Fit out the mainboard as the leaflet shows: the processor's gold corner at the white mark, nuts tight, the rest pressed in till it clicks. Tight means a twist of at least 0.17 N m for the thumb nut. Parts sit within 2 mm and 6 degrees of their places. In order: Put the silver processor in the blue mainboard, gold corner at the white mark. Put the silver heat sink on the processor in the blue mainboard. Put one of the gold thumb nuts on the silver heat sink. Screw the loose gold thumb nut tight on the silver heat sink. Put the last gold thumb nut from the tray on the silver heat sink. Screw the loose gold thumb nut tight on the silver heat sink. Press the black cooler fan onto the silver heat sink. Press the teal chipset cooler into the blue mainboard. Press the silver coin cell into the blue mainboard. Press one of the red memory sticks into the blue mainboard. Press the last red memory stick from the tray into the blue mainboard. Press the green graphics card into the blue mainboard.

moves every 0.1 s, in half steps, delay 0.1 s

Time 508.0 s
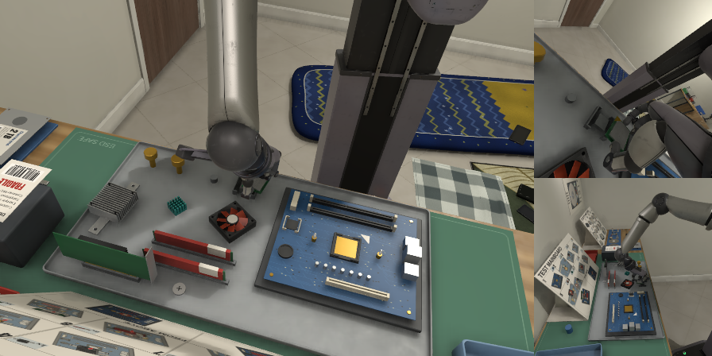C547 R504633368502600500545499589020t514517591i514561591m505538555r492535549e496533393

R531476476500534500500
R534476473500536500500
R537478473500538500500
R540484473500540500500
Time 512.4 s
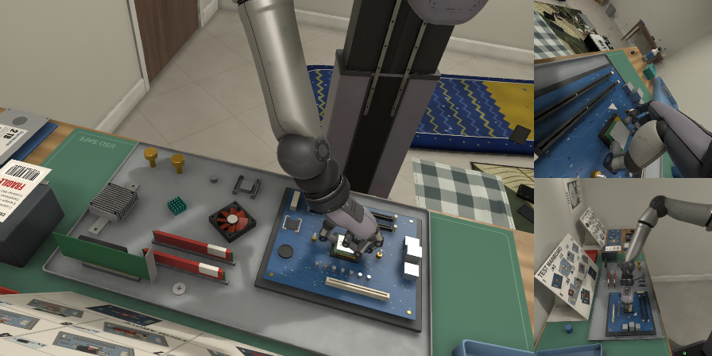C547 R540636339496600492596501473020t514517591i514561591m505538555r492535549e500535389

hold
hold
hold
hold
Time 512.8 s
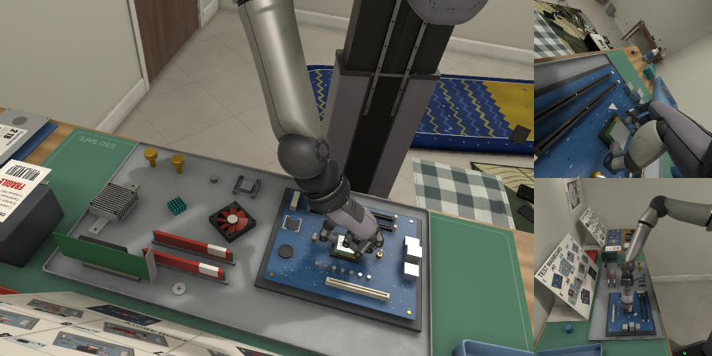C547 R540636339496600492596501473020t514517591i514560591m505538555r492535549e500535389

R500500503492500501500
R500498503485500503500
R500498503481500505500
R500498503479500507500t500502499i501496499r500501500
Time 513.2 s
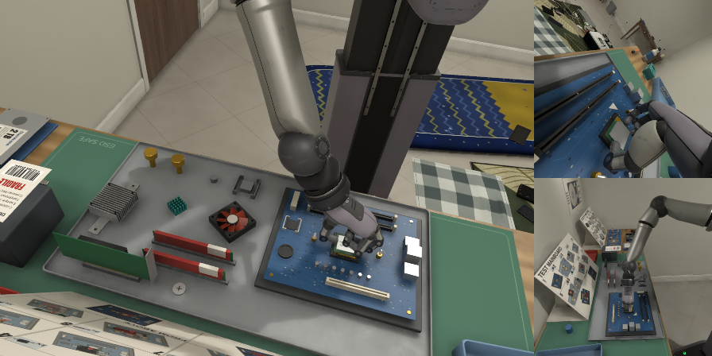C547 R540636339496599487596501473019t514517590i514560591m505538555r492535549e499536390

R502498501483500505500t500501499i501497499
R503498502i501496499
R503500502494500501500t500502499
Rt500501499i500497499
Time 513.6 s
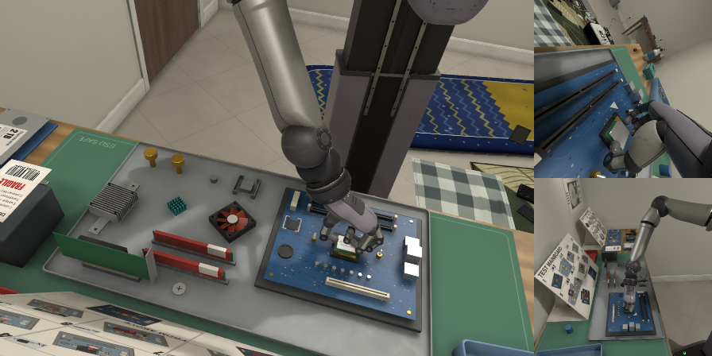C547 R540636339493597479596501473019t514517590i514560591m505538555r492536549e496536393

hold
Rt500501500
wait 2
Rt500502499i501496499
hold
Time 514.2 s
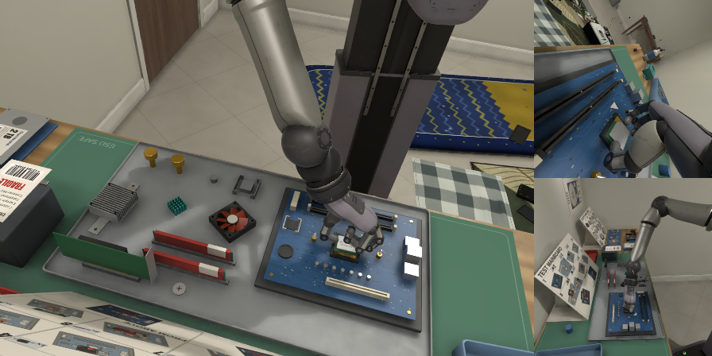C547 R541636339493597478596500473019t514518591i514560591m505538555r492536549e496536393

hold
hold
Ri500496499
hold
Rm500499501r500499501
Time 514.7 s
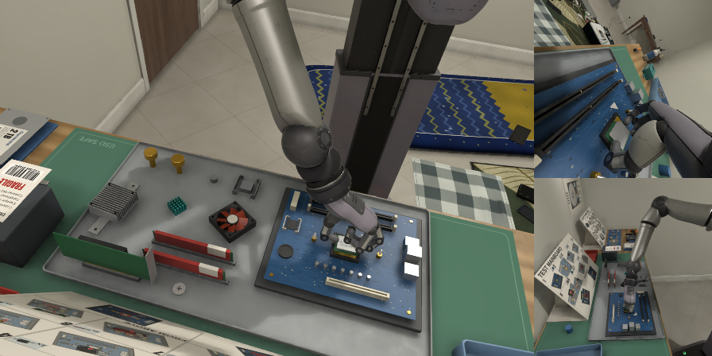C547 R541636339493597478596500473018t514518590i514560591m505538555r492536549e496536393

hold
hold
R502500501503500500500
R502500501506500499500
R502500501508500499500
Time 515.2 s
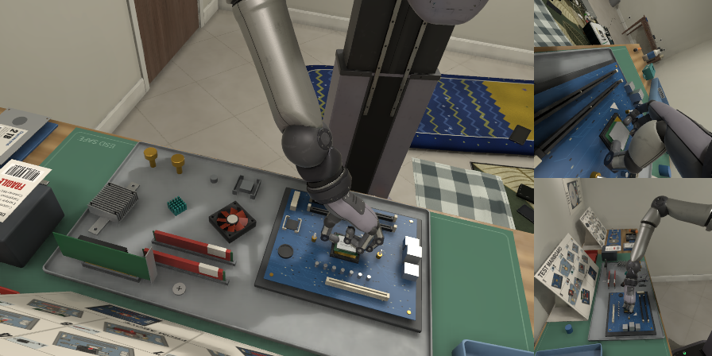C547 R541636339493597478596500473017t514518590i514560591m505537556r492535550e496536393

R502500501508500499500
hold
Rm500500501
Rt500499501i500499500m500500502r500500502
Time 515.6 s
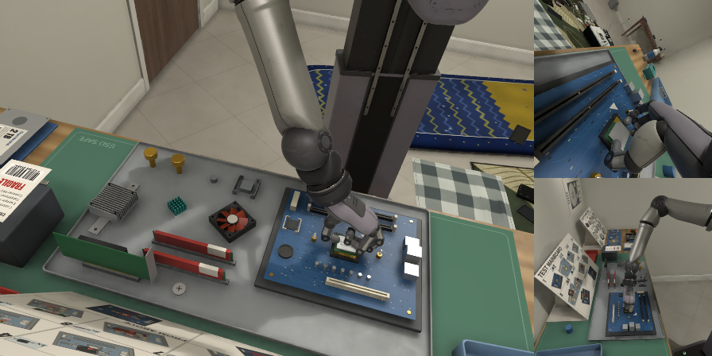C547 R541636339494598483596501473017t514519590i514559591m505537556r492535550e497536392

Rt500497500i500502500m500500504r500499504
Rt500496501i500505501m500500505r500499505
Ri499505501
R502500501t499496501i499505501
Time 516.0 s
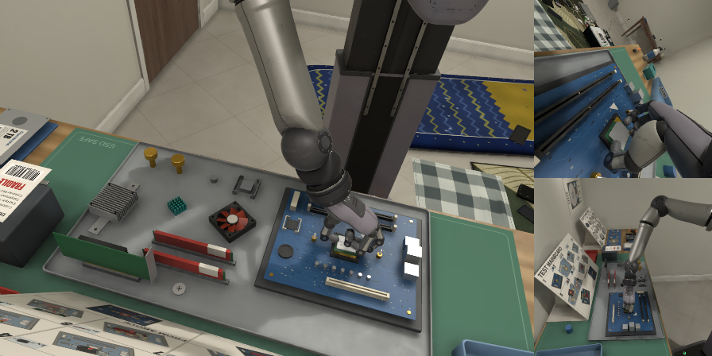C547 R541636339494598483596501472019t514517590i514560591m505536560r492534553e497536392

Ri499505501m500500501
Rt500499500
R503500500500500500500
R503496500503500500500
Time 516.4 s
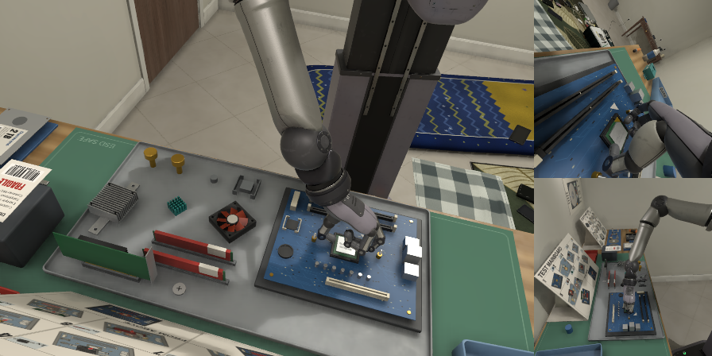C547 R540636339494598483596501473024t513514591i513564591m505536562r492534555e497536392

R501492498504500498500i500499500
Rt500501500
R502494501
R502496501
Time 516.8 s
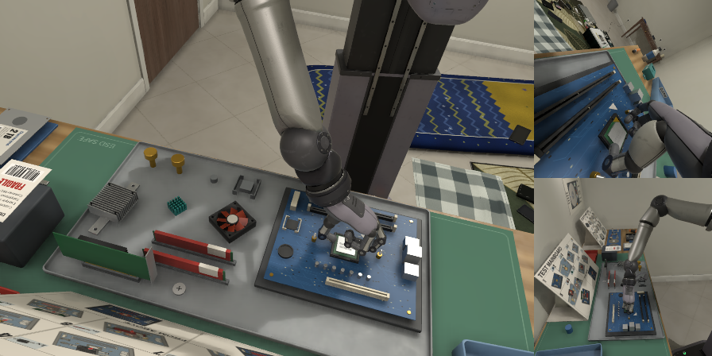C547 R541636339495599485596501473024t514514591i513565592m505536562r492534555e498535392

hold
hold
R502482501
R502466501
